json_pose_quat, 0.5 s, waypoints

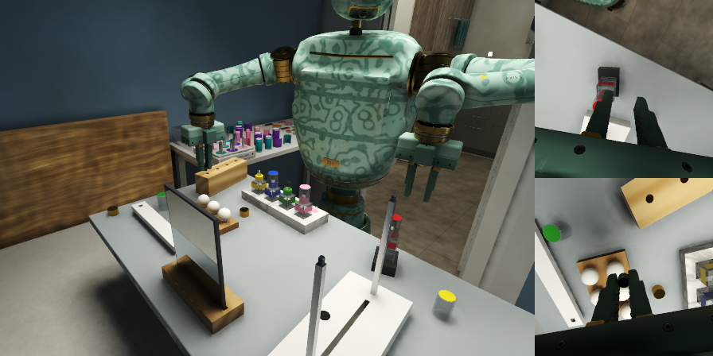R 472 -249 935, 0 -1 -100, -97 24 0, 13. L 380 299 979, 1 0 -100, 1 100 0, 28. Base. Camera 1063 380 1275, -75 -52 -41, -58 82 2
{"right": {"position": [0.472, -0.249, 0.935], "rotation": [0.004, 0.615, -0.788, 0.006], "gripper": 0.013}, "left": {"position": [0.380, 0.299, 0.979], "rotation": [0.003, 0.004, 1.000, 0.001], "gripper": 0.028}, "base": [0.000, 0.000, 0.000]}

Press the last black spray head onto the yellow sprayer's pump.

{"right": {"position": [0.411, -0.190, 0.948], "rotation": [0.003, 0.310, -0.951, 0.004], "gripper": 0.000}}
